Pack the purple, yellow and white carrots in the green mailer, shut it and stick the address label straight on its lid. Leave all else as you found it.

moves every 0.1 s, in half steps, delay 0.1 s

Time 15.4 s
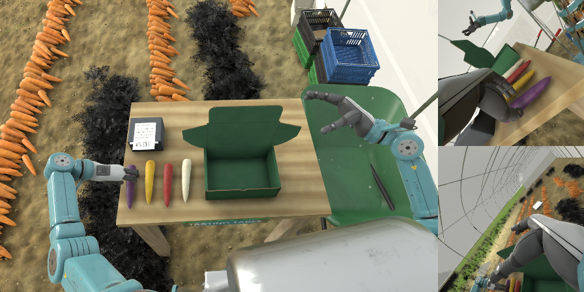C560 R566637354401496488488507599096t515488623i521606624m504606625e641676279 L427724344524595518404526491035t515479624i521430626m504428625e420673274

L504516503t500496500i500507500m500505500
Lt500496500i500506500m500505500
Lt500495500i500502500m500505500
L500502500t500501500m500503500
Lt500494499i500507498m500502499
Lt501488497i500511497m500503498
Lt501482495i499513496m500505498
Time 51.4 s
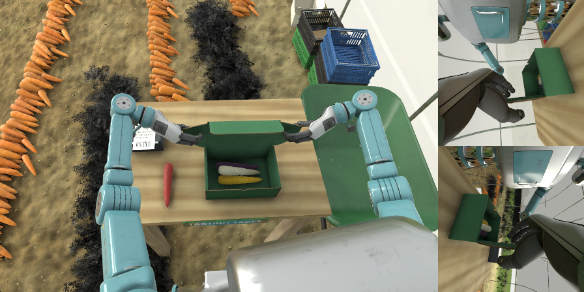C560 R564687372430562534442478421046t515517624i521577625m504578625e614665309 L484687369568562540437523574043t515483624i521426625m504424625e443663302

R494508491487534502500t500501500i500499500m500498500e532546453 L508508491488464498500i500498500e472552447
R497502485485542505500t500508499i500494499m500496499 L505504487485458493500t500503501
R498502481484546507500t499493501i500504501m500500501 L503500482483454493500i500498500m500499500
R495500483484548507500 L505500483484454491500
R493500482484546509500t500493500m500501500 L508500481486454489500
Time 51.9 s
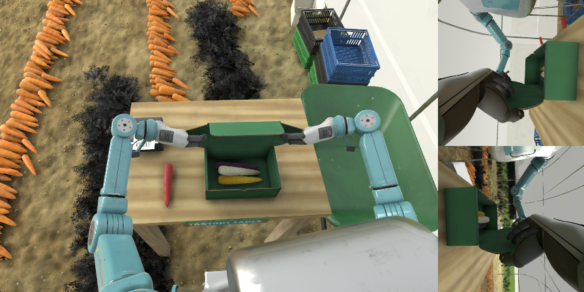C560 R564688370443566549420468450037t515522624i521573625m504575625e621678296 L486688367553566553416533543043t515482625i521425625m504425625e437676289

R492500480486546511500t501496500i500501500 L510500480488454487500t500499500
R490502478487548514500 L513500478488454487500
R486500479489548514500 L514500478489452486500
R483500480491548515500t502501500m500499500 L518500481491452484500t502498499m499501500
R480500480493546515500t502502500 L520500482493454484500
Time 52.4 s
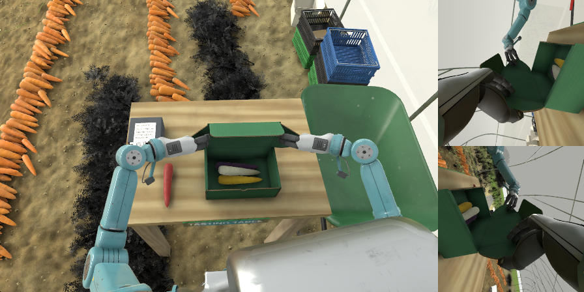C560 R562689365460567562411455491046t514515624i521575626m504576625e625688279 L488688362535568565411545501043t513483625i521425625m504424625e434687271

R471498474491542515500t502505500i500497499 L531500478493458486500t503498500
R459498471489536514500t502509499i500494499m500498500e444540452 L544498474491464486500m500501500
R450498476491528513500t502514498i500492498m500497499 L551498478493472486500t503498500
R447498481494520511500t502513498i500494499 L552498486494480489500
R447498488494512509500t501499501i500506501m500501501 L552498494496488491500
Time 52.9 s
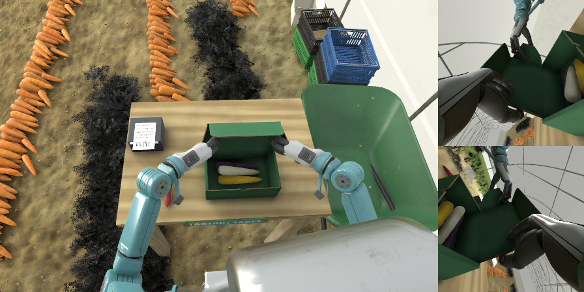C560 R553688359474568568419446523035t515521624i521568624m504573625e615697266 L497688357521569570422555470043t515483624i521425625m504425625e443696258

R458498496m500502501 L543500498
R496502501503492495500t500494501 L504502501501508504500
R536504503509478484500 L465502501507522516500e436474516
R557500509517462475500e606452539 L444498503515538527500t502497500e403452528
R559492512522450472500t501500500e602438549 L442492507520548533500e403440538
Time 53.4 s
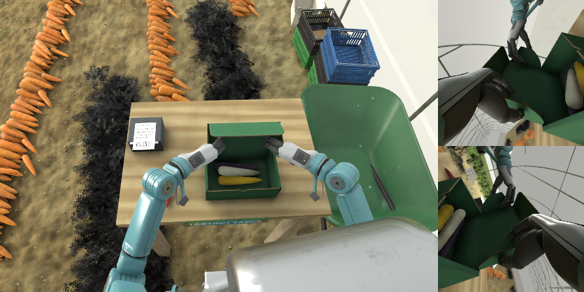C560 R552688358472568568416449516043t514516625i521575625m504575625e614698266 L498688356523568570417551477042t516482624i521425625m504425625e445697259

R556476505522452474500 L443476501519548526500e422442535
R555460492516460481500t500501500 L445460489517542520500t499501500
R553448482511472488500t500502500 L449448478510528512500t498502500
R549444479503486496500 L452444474501514504500
R540454494479506502500t500501500 L461454490480494496500
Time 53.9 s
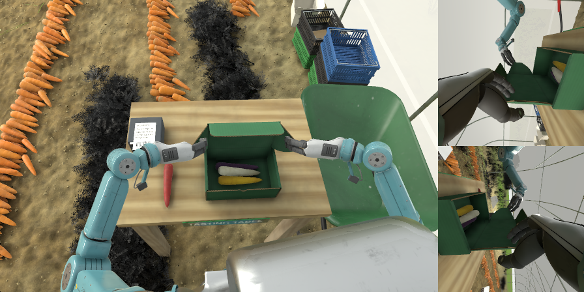C560 R566679357461563567409465479042t515518625i521575625m504575625e634684275 L484679354534564569407535514041t516481624i521425625m504425625e425683265

R530468512458522508500 L469468510459478490500
R519480528445530510500 L478480526446470485500
R514486533441534511500 L483486533442468484500
R511488535439536510500 L487488534440466484500
R511490535440536513500 L486490532440464484500
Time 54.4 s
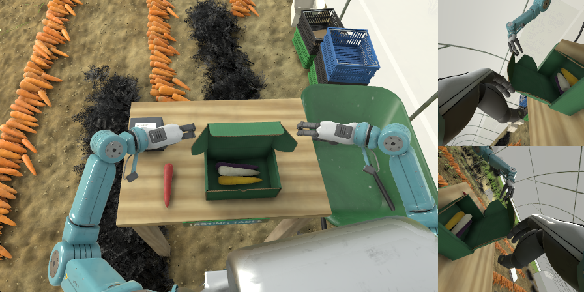C560 R573672361467584543411457515042t515518625i521575625m504575625e639676282 L477672357530584545412543478042t515481624i521425625m504425625e420675272

R511490535440534513500 L485492534440464484500
R509494534440534513500 L487496534442466484500
R500506533441536511500 L499506535442466484500
R488522530441536511500 L510522533442464484500
R478536530441536511500 L520536531442464484500
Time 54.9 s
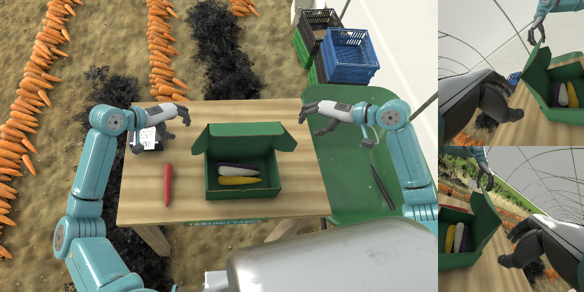C560 R574673368465594504428471562042t515518625i521575625m504575625e635668294 L475673364535594506433529432042t515481624i521425625m504425625e423667285

R472542529443534511500 L527542530444466485500
R473540525451528509500 L526538525451472488500
R478532518462522507500 L520530520461478490500
R488516508479514504500 L510518510479486494500
R496506501 L504508503
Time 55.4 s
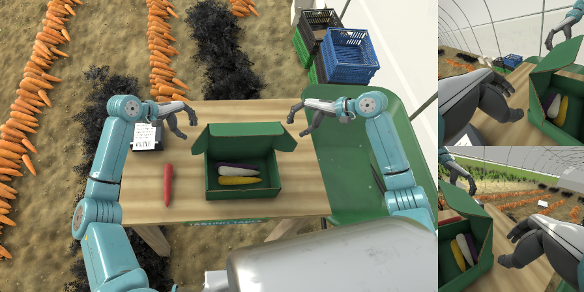C560 R567682373455585473448499585042t515518625i521575625m504575625e625667303 L482681370548585476455500411042t515481624i521425625m504425625e432665294

hold
hold
R485500495 L517500495
R465500489 L534500491502500500500
R454500483502500500500 L544500486
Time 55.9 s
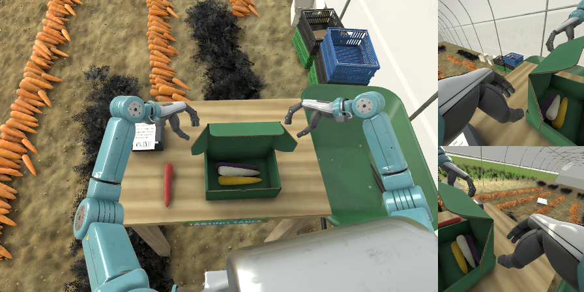C560 R565682373454585473449500586042t515518625i521575625m504575625e624667303 L484682369548585476456500410042t515481624i521425625m504425625e433666294

R454500483 L544500486
R454502483502498500500 L545500487502500498500
R456502483504498501500 L546500485504500499500
R462504474507500504500 L540504475509500498500
R471508464515500505500 L531508465515500497500
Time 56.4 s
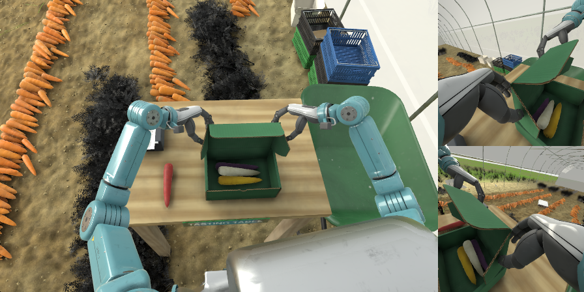C560 R553682368454585475448497586043t514517625i521575625m504575625e621670303 L496682366548585479456503410042t514482624i521425625m504425625e435669294

R483516452523500507500 L518516453524500494500
R495522444529498510500t502502500 L507524442530500494500t502499501
R503530442531498510500 L503532442532502494500
R505536444533496511500 L503534445532504494500
R505538456531486510500t503501500 L501538455530514492500
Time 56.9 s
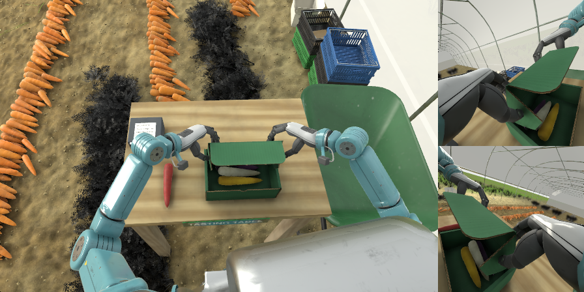C560 R551687356448585495449474582042t514518624i521576625m504575625e627681288 L499687353552585499456526414042t514482625i521424625m504425625e430680278

R502536468525474509500i500499500 L499538465526526491500t503500500
R504532480519468508500 L496532479520532494500
R504524489513468507500 L496524489515532497500
R503514496507478504500i500498500 L499514496509520498500
Rt502503500 L500506500502508498500t501498499i500502500
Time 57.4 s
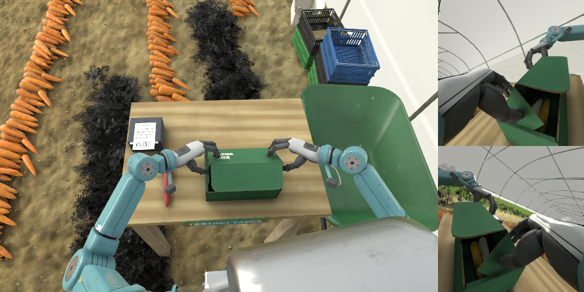C560 R552695349442582498435455561044t516517625i521577626m504575625e632684278 L499694347557582503441545433044t516483625i521424625m504425625e427684267

R498502500t501503499 Lt501497499
hold
Rt500503499i500497499 L500498500497500504500t500501500i501499501m500496500
L492486500488502518500t500509500i501492500m500490500
L484470499477502534500t499517500i500484500m500486500
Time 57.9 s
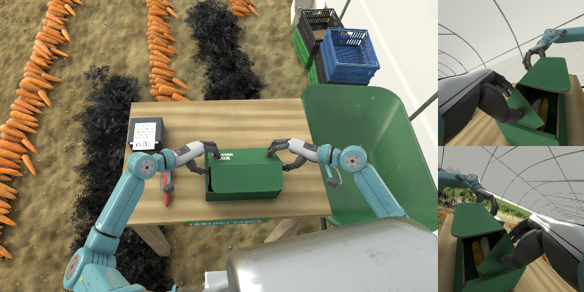C560 R552695349442582498434455560042t516518624i521576625m504575625e632684278 L498695347556583501439543434045t517482624i521423626m504423625e427683268

Rt500503500i500497500 L482458500469498545500t499518500i500480499m500484500
L488454498460490547500t499512500i499488500
L511458496454474538500i500496500
Rt500503500 L540466492452458525500
Rt499503500 L559476489456448514500i500501500
